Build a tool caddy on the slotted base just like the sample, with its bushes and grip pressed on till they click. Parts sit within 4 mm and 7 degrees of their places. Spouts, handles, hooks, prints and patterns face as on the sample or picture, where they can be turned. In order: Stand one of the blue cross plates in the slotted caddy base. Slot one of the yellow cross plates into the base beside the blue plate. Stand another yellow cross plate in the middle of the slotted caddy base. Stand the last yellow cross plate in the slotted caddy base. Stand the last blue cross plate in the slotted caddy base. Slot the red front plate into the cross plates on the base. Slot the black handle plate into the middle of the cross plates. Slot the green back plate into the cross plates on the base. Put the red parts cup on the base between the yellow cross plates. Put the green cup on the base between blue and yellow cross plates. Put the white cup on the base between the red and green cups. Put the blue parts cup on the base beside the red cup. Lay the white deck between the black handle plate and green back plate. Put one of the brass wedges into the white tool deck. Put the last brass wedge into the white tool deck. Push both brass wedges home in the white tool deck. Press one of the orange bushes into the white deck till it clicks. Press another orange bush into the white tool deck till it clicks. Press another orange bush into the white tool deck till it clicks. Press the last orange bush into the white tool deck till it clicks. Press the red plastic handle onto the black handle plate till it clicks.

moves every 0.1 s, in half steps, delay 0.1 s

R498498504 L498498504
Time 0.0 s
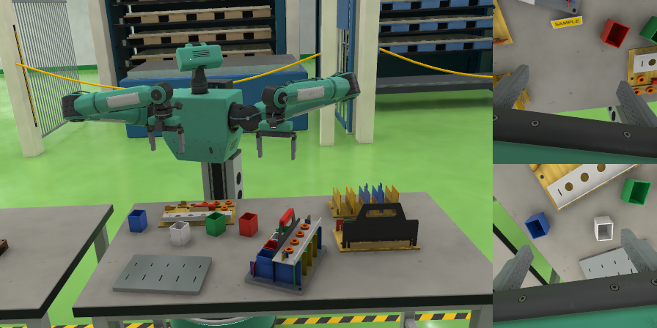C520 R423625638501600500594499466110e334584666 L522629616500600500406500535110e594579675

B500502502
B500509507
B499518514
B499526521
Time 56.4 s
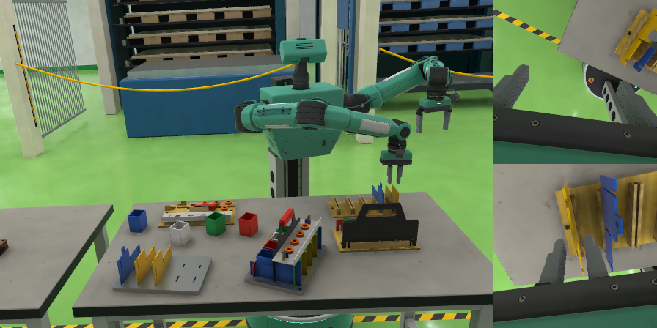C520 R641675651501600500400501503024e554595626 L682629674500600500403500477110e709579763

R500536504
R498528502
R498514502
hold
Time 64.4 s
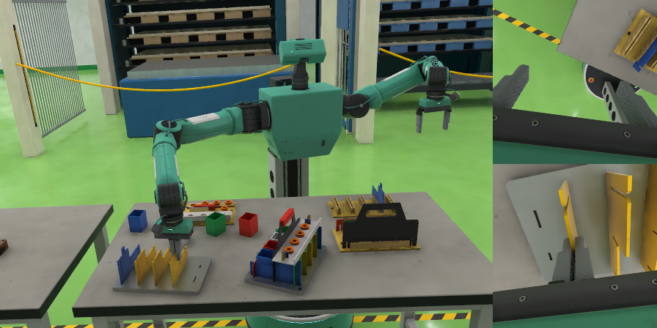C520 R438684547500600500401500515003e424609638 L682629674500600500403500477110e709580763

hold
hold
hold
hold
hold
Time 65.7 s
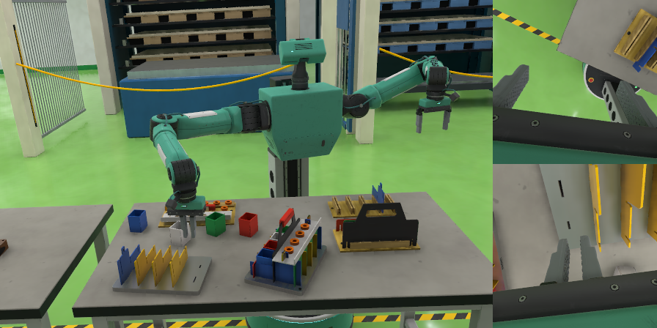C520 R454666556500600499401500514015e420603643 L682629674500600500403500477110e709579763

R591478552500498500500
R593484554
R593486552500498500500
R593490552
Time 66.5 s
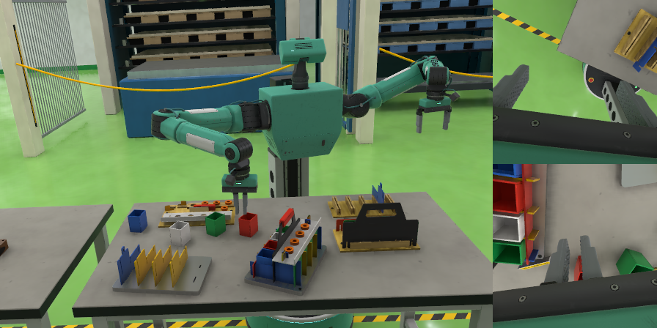C520 R497661580499600499401499512024e424598639 L682629674500600500403500477110e709580763

R593496552500498498500e536484468
R591498552
R591498552500498500500
R591500552
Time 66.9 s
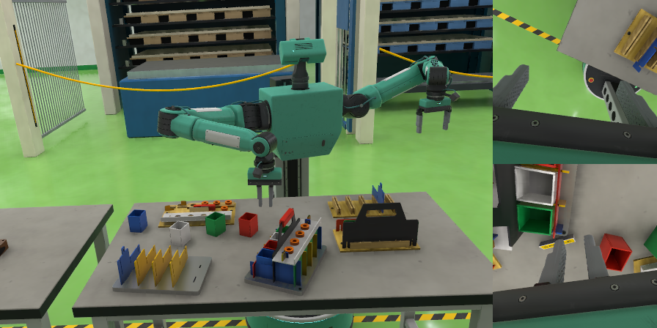C520 R516661590499600499401499510024e433595632 L682629674500600500403500477110e709580763

R591500552500498500500
R591500552e565482457
R591502552500498498500e571480459
R591502554500496498500
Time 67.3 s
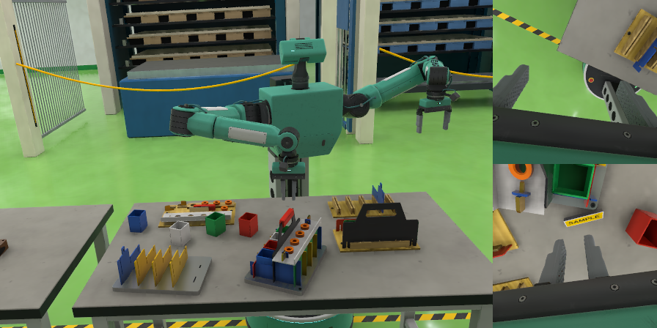C520 R537662601499600499400500509024e447591622 L682629674500600500403500477110e709579763

R591502554
R591502552
R591504552500498500500
R589504550e596492470
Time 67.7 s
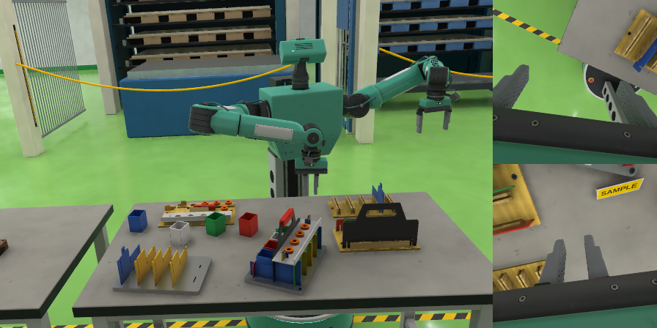C520 R558663613499600499400499507024e466589614 L682629674500600500403500477110e709580763

R591502550500498498500e599490476
R591502552e598494482
R589504552500498498500e602500487
R589506552e604502491
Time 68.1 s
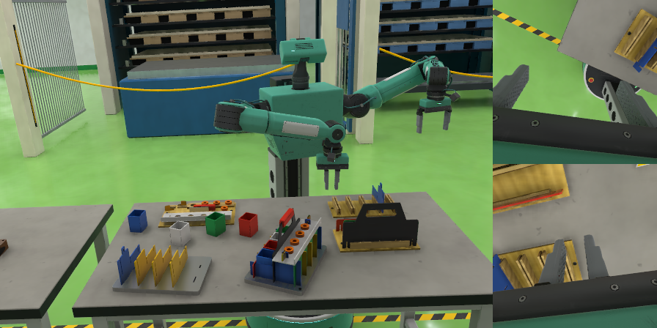C520 R579664624500600499400500506024e489587610 L682629674500600500403500477110e709580763

R589506552500498500500
R589506552
R591506552500498498500
R591506552
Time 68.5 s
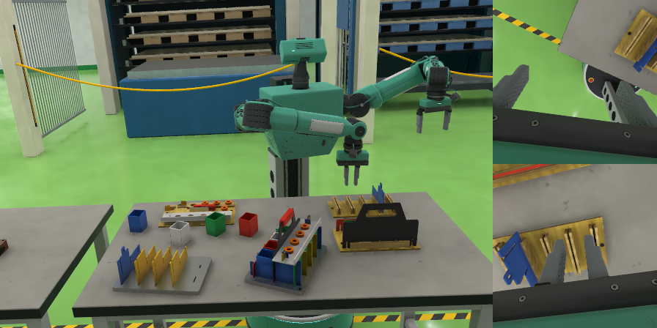C520 R602666637499600500400499504024e512588611 L682629674500600500403500477110e709579763

R589506550
R587506550498498500500
R580506547
R566504539500498498500
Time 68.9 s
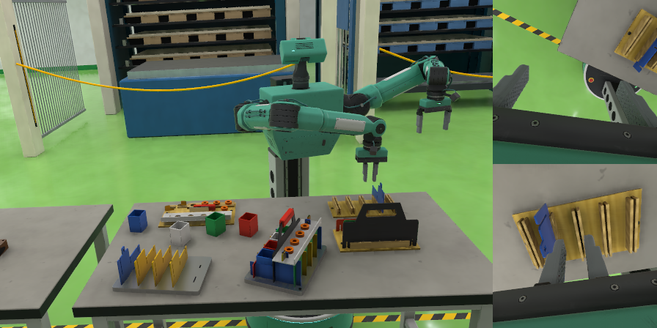C520 R621667647499600499400499503024e534591616 L682629674500600500403500477110e709579763

R547504527
R528502517
R513500509
hold
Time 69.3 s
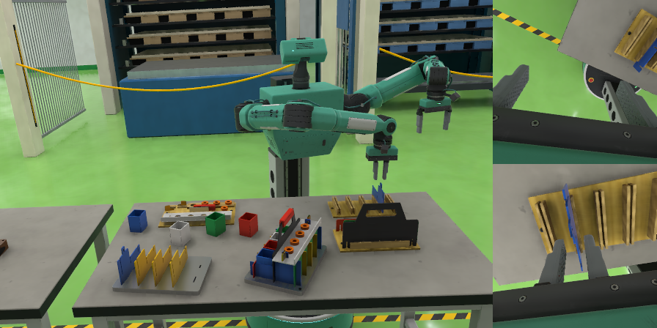C520 R627668651499600499400499503024e542592619 L682629674500600500403500477110e709579763

hold
R496498502
R496500502
R497512506500500498500
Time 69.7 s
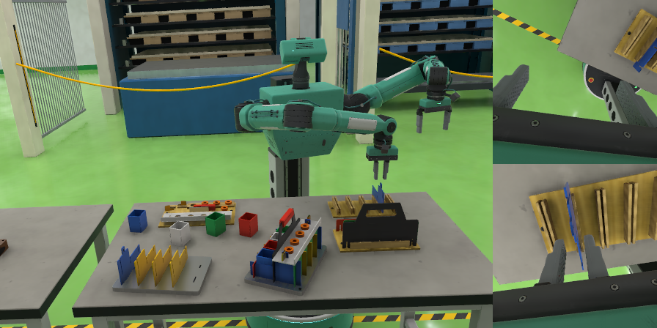C520 R627668651500600499400500503024e541592619 L682629674500600500403500477110e709579763

R499524510
R499532508500498498500
R500536504
R498538502
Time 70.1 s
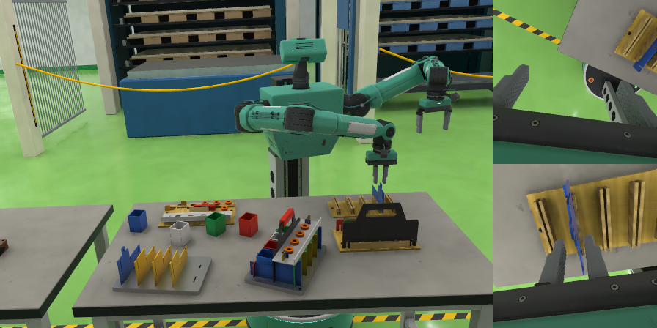C520 R627676652501600500400501502024e542596619 L682629674500600500403500477110e709579763

R498536502
R498530502
R498524502
R498514502
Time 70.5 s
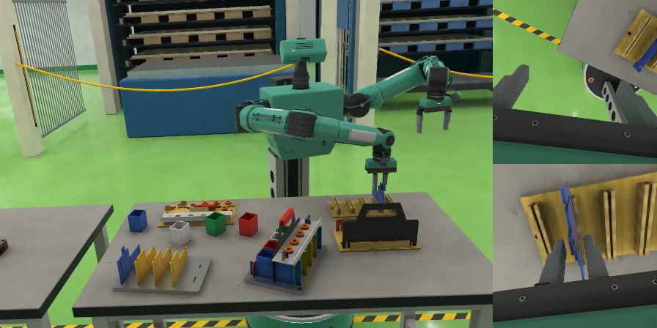C520 R627683652501600500400501502024e544600619 L682629674500600500403500477110e709579763

hold
hold
R498496502500500500476
hold
hold
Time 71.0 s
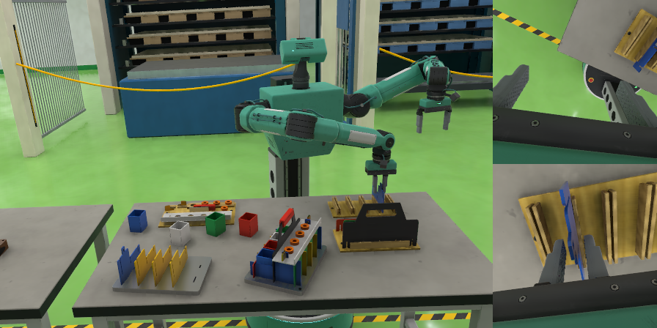C520 R627683652501600500400501502024e544601619 L682629674500600500403500477110e709579763

hold
hold
hold
hold
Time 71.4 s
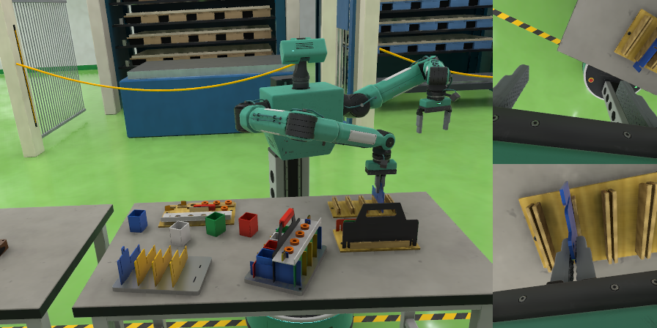C520 R627683652501600500400501502003e544601619 L682629674500600500403500477110e709579763

hold
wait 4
R494500501
hold
hold
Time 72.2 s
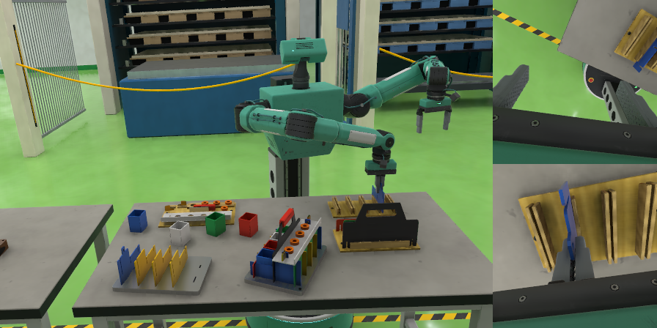C520 R627683652501600500400501502003e543600618 L682629674500600500403500477110e709579763

hold
R496478502
R494456501
R488444499500500500500
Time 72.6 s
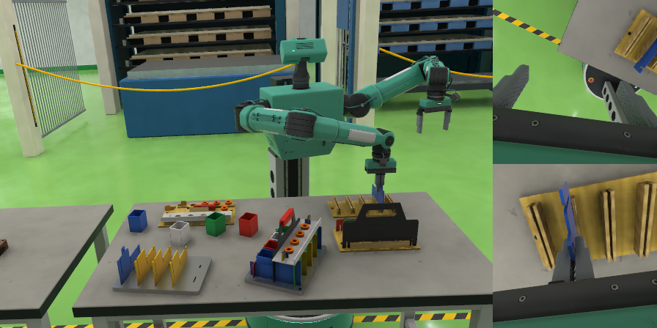C520 R627679652501600500400501502003e543598618 L682629674500600500403500477110e709579763

R476444497
R447444490
R423450482500502500500
R408460476
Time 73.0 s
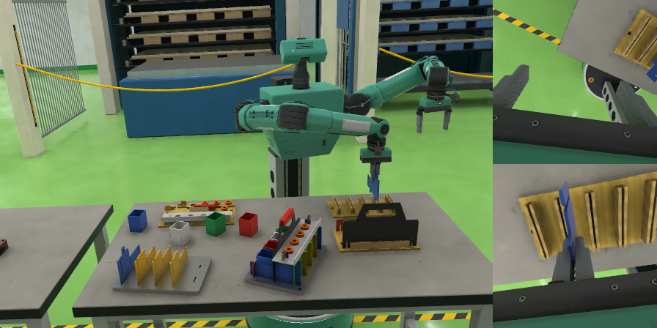C520 R617667649502600499400502503003e531590615 L682629674500600500403500477110e709579763

R400468473
R398474471500502502500e403474484
R398478471
R399482469500502500500
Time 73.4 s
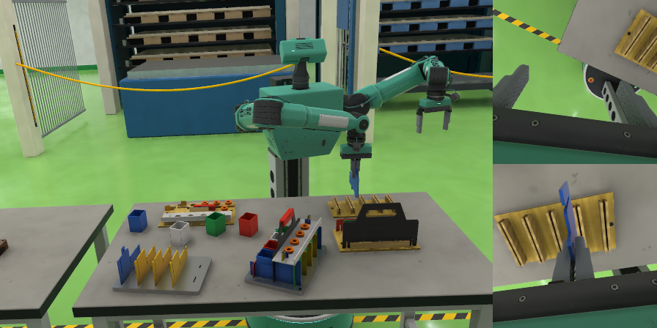C520 R592661642501600499400501504003e509585611 L682629674500600500403500477110e709579763

R397484465
R397486463500502500500
R398488461500502502500
R400490459500502502500
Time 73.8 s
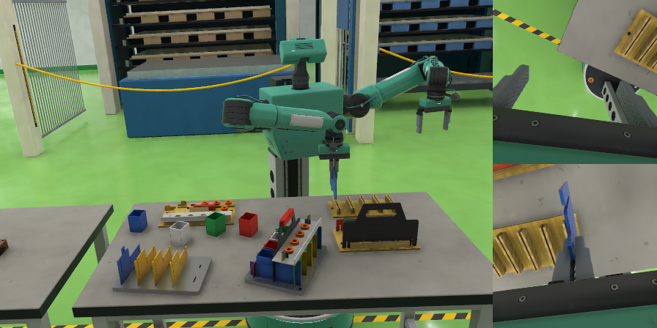C520 R573659634501600499400501506003e483585611 L682629674500600500403500477110e709579763

R402492459e389504522
R402492457500502500500e392506531
R402492455e394512535
R402494453500502500500e401518540
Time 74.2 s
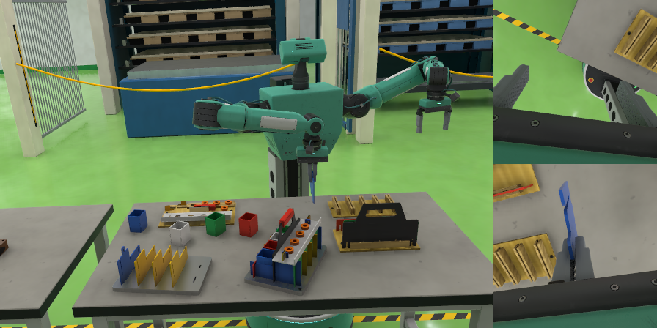C520 R551657624502600500400502507003e458587618 L682629674500600500403500477110e709580763

R405496452e407518544
R407498450500502502500e415520545
R407498448500502502500e423522546
R409498446500502500500e426522548
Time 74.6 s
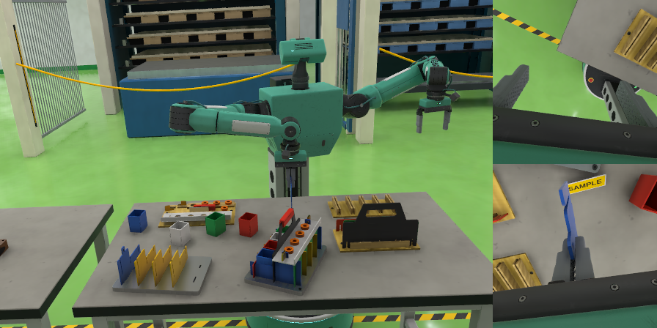C520 R530657612501600500400501508003e438591628 L682629674500600500403500477110e709580763

R409500446500502500500e437522548
R410502442500502500500e445524544
R412502440500502500500e453518541
R414502441
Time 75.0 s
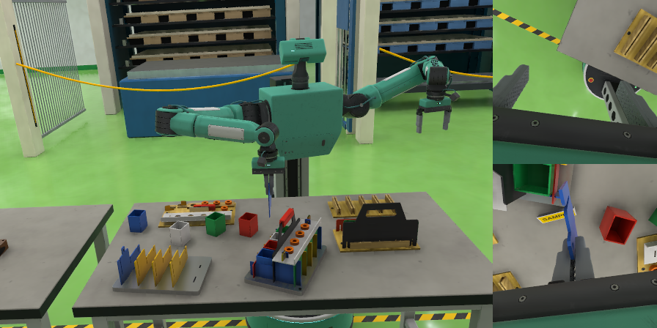C520 R508658597502600500400502510003e425596639 L682629674500600500403500477110e709580763

R416504439498502502500
R416506437
R418508435500502500500
R421510433
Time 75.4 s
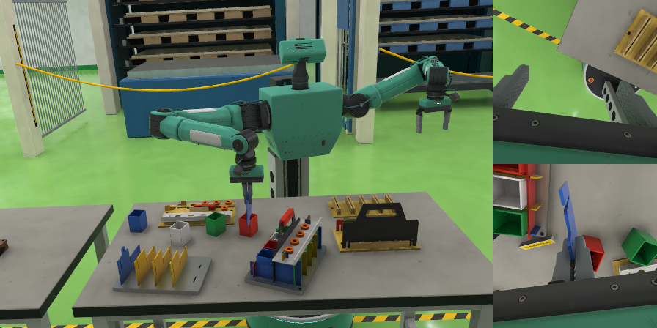C520 R489660583501600500401501511003e419600645 L682629674500600500403500477110e709580763

R421512431500502500500e498504502
R423512431498504500500e502504496
R425514430e507504491
R427520430
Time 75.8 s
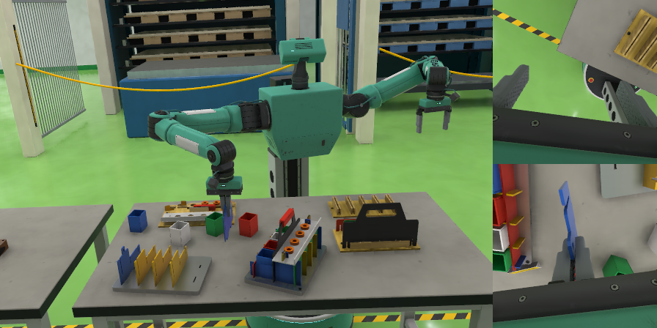C520 R474663569502600500401502513003e419602645 L682629674500600500403500477110e709580763

R429524428500502500500
R431530426
R437534429498502502500
R448542440
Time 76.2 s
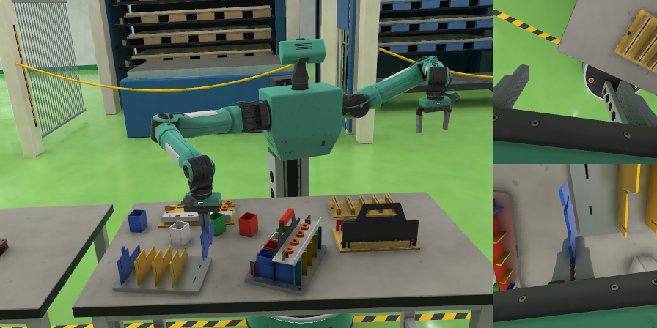C520 R456671551501600500401501514003e423604640 L682629673500600500403500477110e709580763

R463546454
R479540474
R493530489
R498514498
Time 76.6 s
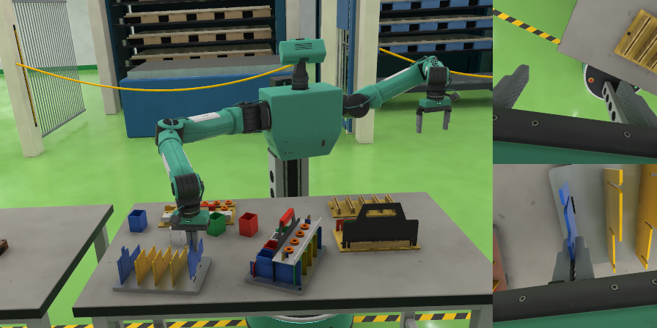C520 R452679546501600500401501514003e427607635 L682629673500600500403500477110e709580763

hold
hold
R504498502
hold
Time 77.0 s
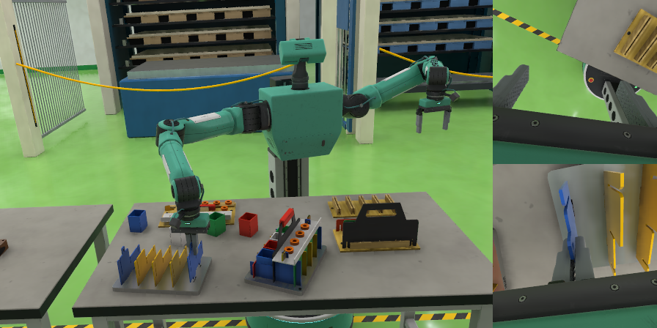C520 R452679546501600500401501514003e427608635 L682629674500600500403500477110e709580763

R502504502500502500500
R500514500
R500520498498502500500
R500520500e507500493
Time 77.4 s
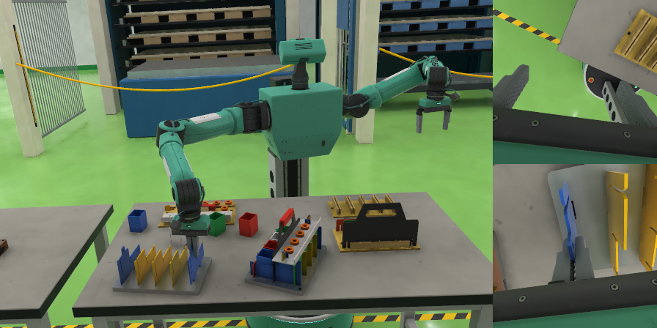C520 R452683545500600499401500515003e428609634 L682629674500600500403500477110e709580763

R502516502e504500496
hold
R502500502500500500500
hold
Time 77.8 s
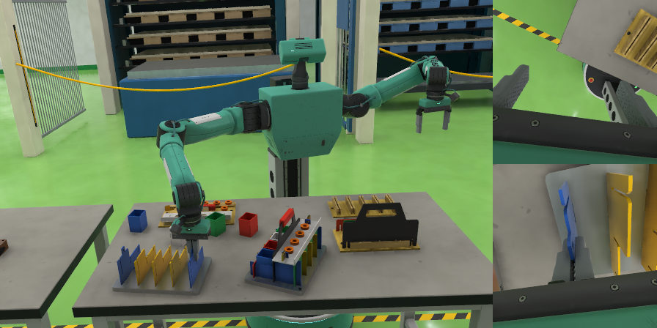C520 R452684545500600499401500515003e428608634 L682629674500600500403500477110e709580763

hold
hold
R502500502500500498512
hold
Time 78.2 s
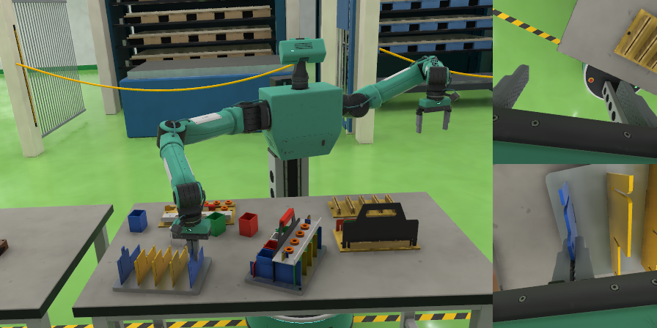C520 R452684545500600499401500515004e428608634 L682629674500600500403500477110e709580763

hold
hold
hold
hold
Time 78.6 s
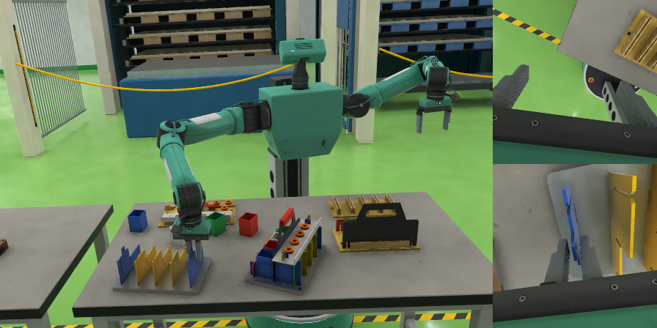C520 R452685545500600499401500515015e428609634 L682629674500600500403500477110e709580763

hold
hold
hold
R502498502
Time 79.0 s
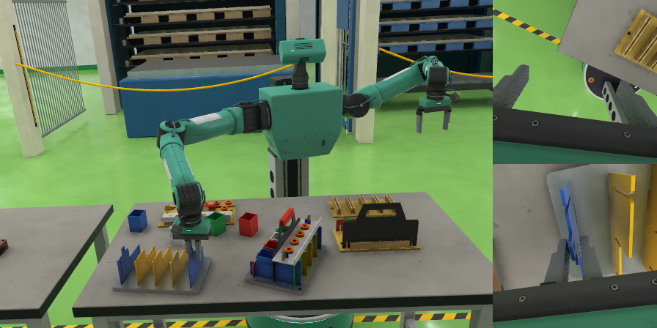C520 R452685545500600499401501515015e428609634 L682629674500600500403500477110e709580763

hold
hold
hold
R500474502
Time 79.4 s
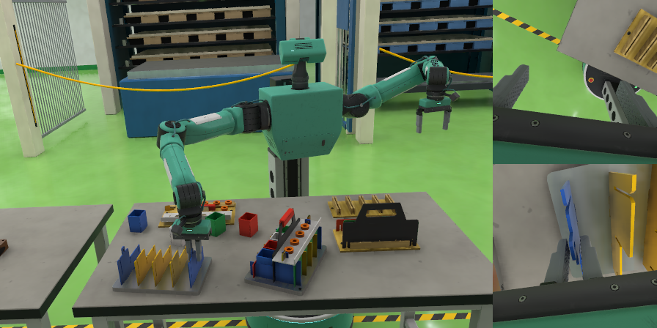C520 R452685545500600499401501515015e428609634 L682629674500600500403500477110e709580763

R500452502
R500438504
R503436508
R520442520500492500500
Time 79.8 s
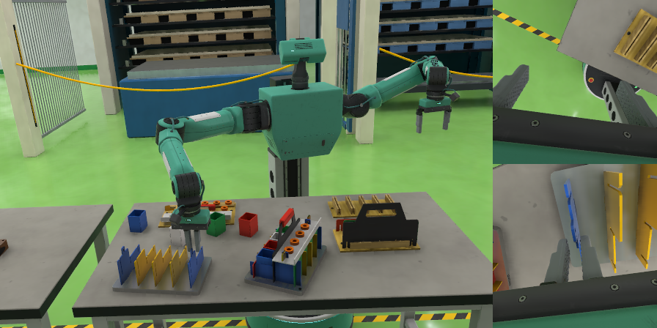C520 R453673546500600499401501515015e427605636 L682629674500600500403500477110e709580763

R541452534500484500500
R561464551500478500500
R576474562500472500500
R583482567500468500500e493488509
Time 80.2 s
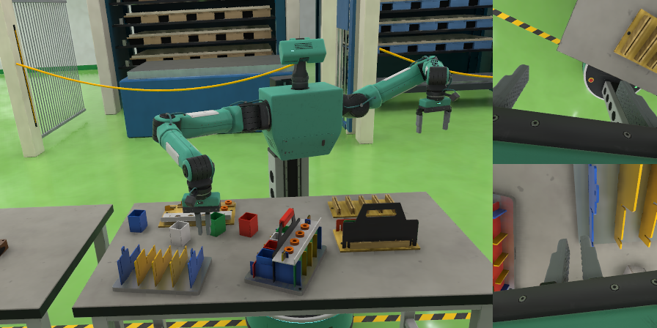C520 R465665556500600499400500499015e423602640 L682629674500600500403500477110e709580763

R588488566500468500500e500488502
R592492564500468500500e504492496
R592496562500468500513e509494491
R592498558500468500500e518492482
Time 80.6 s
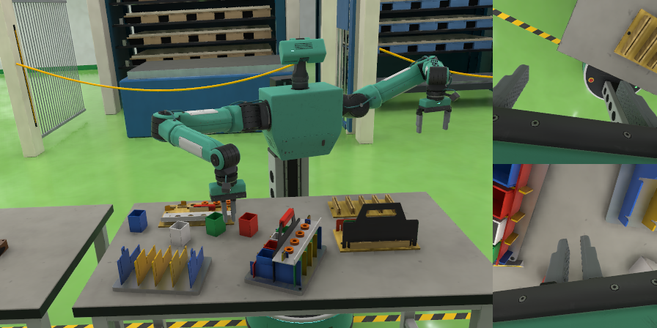C520 R485663570500600498403499474021e423600640 L682629674500600500403500477110e709579763

R593500556502466500500e525492474
R595502556502466498500e531494469
R595502552500468498500e538490466
R595502548500468500500
